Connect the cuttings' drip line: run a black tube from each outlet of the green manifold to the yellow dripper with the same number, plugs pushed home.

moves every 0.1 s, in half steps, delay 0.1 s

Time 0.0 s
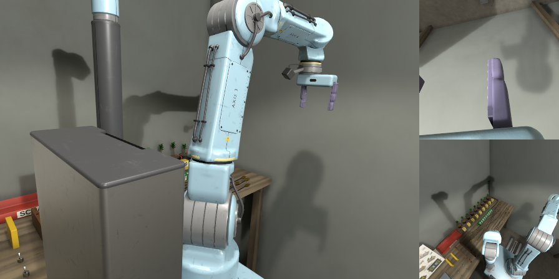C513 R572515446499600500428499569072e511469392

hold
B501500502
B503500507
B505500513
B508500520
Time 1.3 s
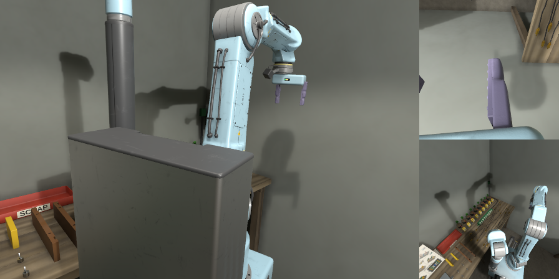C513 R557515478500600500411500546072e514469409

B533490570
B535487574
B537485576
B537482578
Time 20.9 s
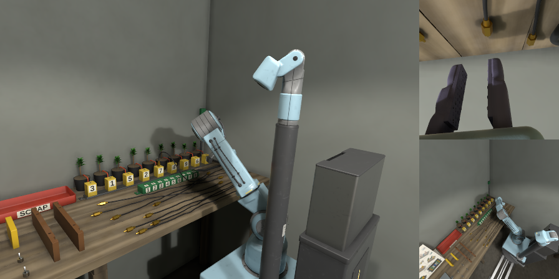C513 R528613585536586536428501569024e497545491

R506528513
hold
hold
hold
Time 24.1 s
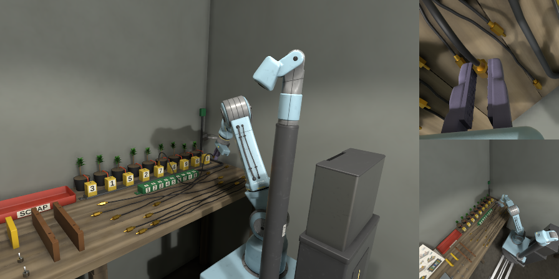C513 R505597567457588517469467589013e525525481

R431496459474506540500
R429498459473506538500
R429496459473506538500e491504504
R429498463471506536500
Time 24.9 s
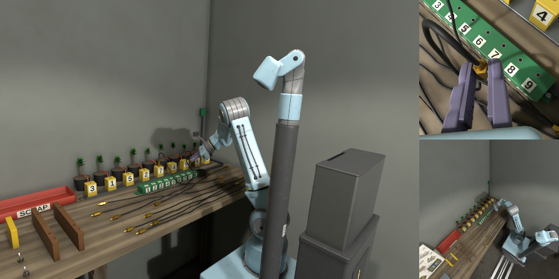C513 R475599552417555492489497599013e521528486

R456530496494500509500
R473518496
hold
R500500500
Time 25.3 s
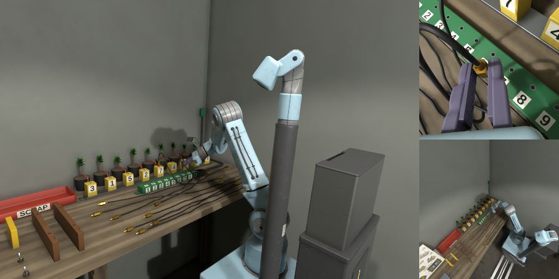C513 R469603551415552491489500599013e517531488

hold
hold
R491504523498500501500
R482512541
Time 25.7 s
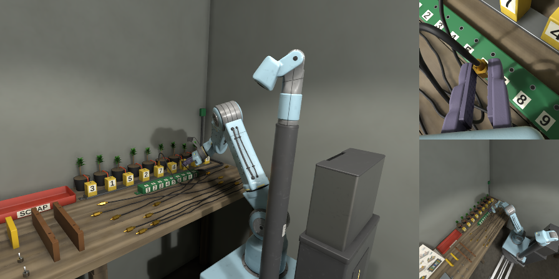C513 R468603553415551491489500599013e517532490

R484530537
R493536519501500502500
R497532507
R498524501
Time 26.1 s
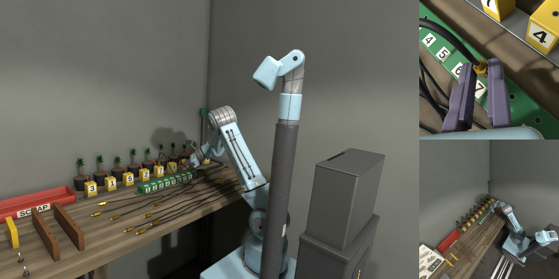C513 R466610558414551491489500599013e513537496

R500518500
R500518500
R500518500499500498500
R500524500499500496500
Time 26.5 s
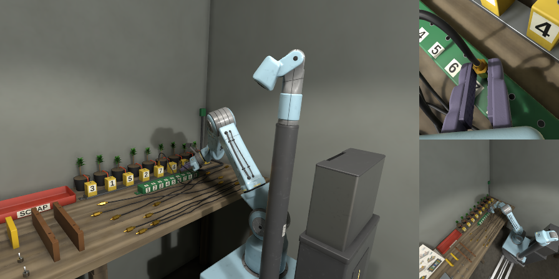C513 R466613558414550490489500599013e512538498

R500530500501500494500
R498534501
R498536501
R498536501
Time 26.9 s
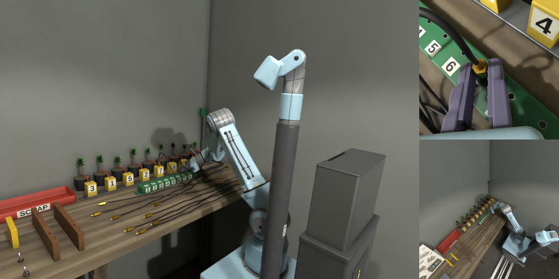C513 R466615558414550490489500599013e511539499

R500530500502500492500
hold
hold
R500512500499500496500
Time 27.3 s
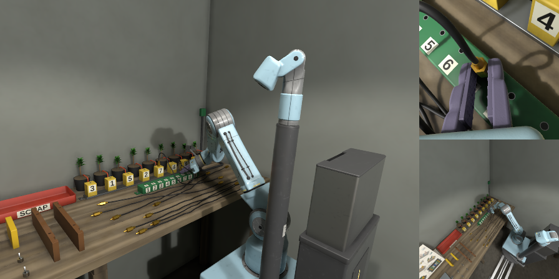C513 R466616558414550491489500599013e511540499

R500502500501500497510
R500500500502500499507
hold
hold
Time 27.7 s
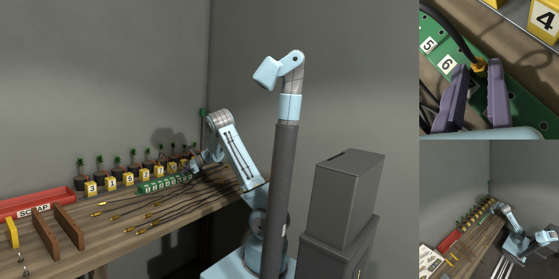C513 R466616558414551491489500599020e511540499

R500496500
R498476501
R498460501
R499472498
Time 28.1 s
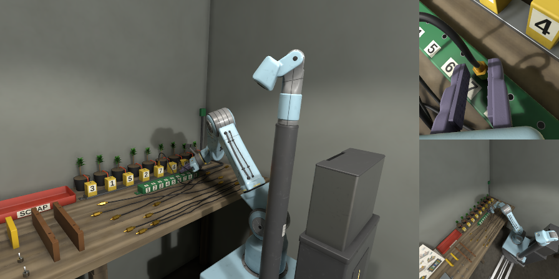C513 R466611558414551491489500599020e513538497

R499492496e496498491
R501502494
R499502496
R500502500
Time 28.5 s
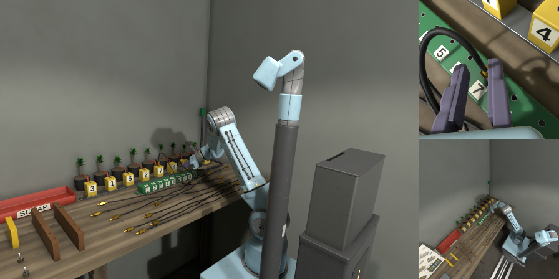C513 R466610558414551491489500599020e512537496

hold
hold
R500500500500500500480
hold
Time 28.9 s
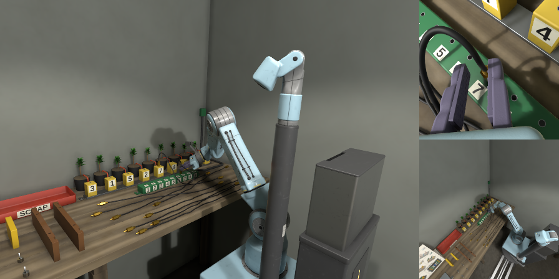C513 R466610558414551491489500599018e512537496

hold
hold
R500500500
hold
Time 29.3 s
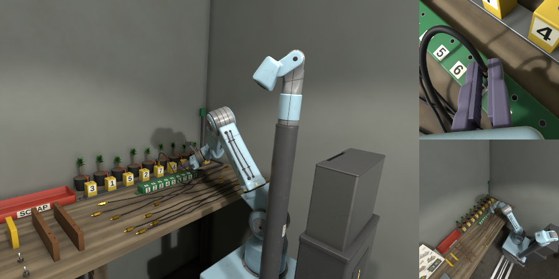C513 R466611557414551491489500599007e512537496

hold
hold
R500510500499500498500
R500520500501500497500
R500528500501500494500
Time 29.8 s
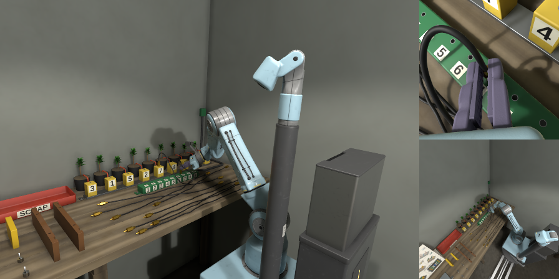C513 R466611557414550491489500599006e512537496

R498534501
R498536501
R498540501
R498540501500500490500
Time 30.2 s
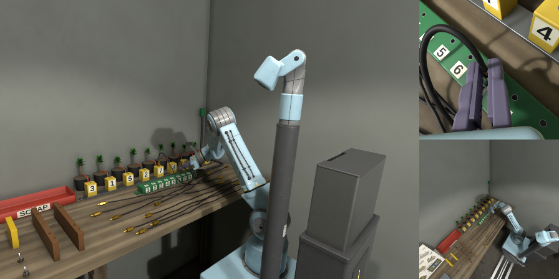C513 R466611557414549491489500599007e512538497

hold
hold
R498518501500500493500
R498502501499500496500
R498498501499500498500
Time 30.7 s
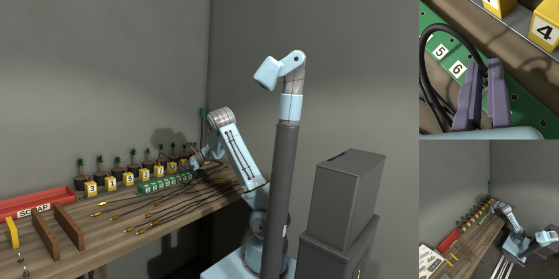C513 R466611557414550491489500599007e512538496

hold
hold
hold
R500500500500500500517
hold
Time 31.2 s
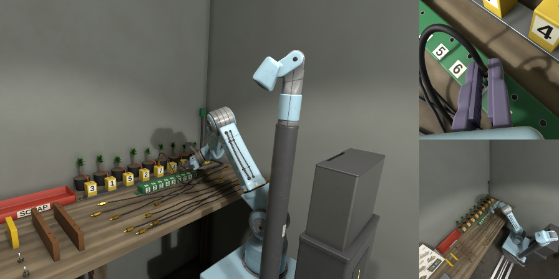C513 R466611557414551490489500599007e512537496

hold
hold
R503498501
R521482505
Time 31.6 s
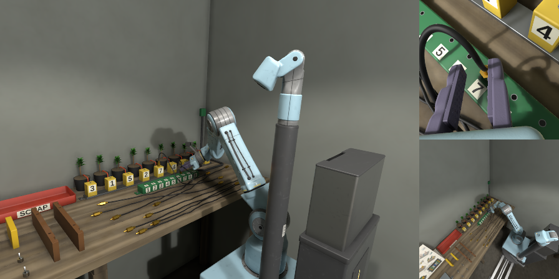C513 R466611558414551490489500599024e512537496

R540458509
R549428508502500499500
R546406500504500495500
R541394489511500488500
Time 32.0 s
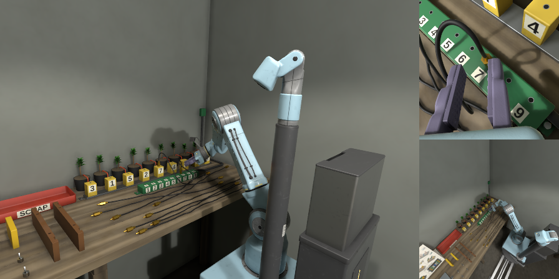C513 R474599559415552491489499599024e521531492

R535394481518498480500
R538408474525494473500
R544428475528492466500
R546466479527492462500
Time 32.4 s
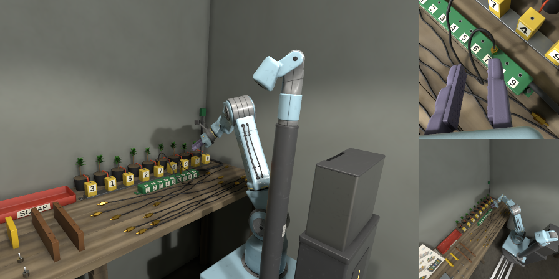C513 R483578555425566498485486598024e532521476

R546502483525490462500
R548522485525488462500
R549528484526488460500
R548530485525488462500
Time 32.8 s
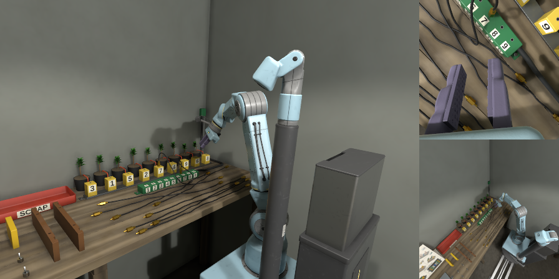C513 R494578551446584508471472592024e538518468

R546532486524488460500
R541536489521488457500
R534538489519486456500
R529544493514486457500e483500490
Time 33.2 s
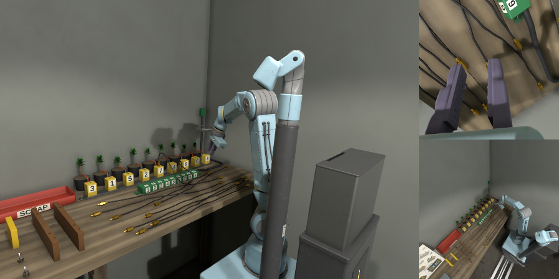C513 R503586548473594521453468582024e542516463

R523548494512486458500
R517552496510486454500
R517550496510486454500
R515550497509486456500
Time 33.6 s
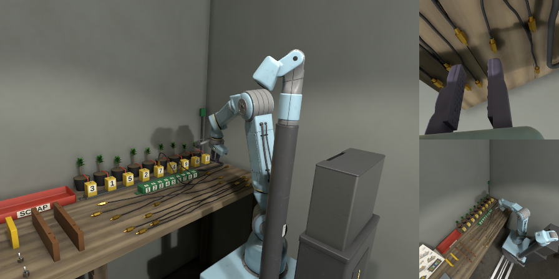C513 R508596547501596529435479573024e534518462

R515552497509486456500
R515560497509488460500
R515564494508490466500
R513562494504494481500
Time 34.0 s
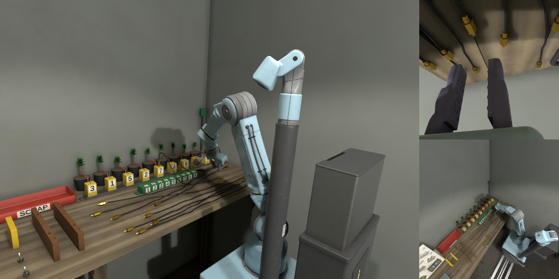C513 R512609547527589537424496565024e518523461

R510556493
R508532497500500500500
hold
hold
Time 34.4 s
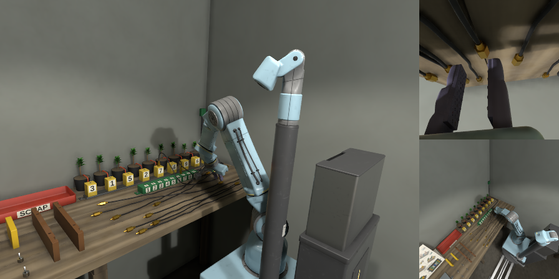C513 R514618546532587539423500563024e513525463

hold
R510516510500504500495
R520530518499508498500
R518534516
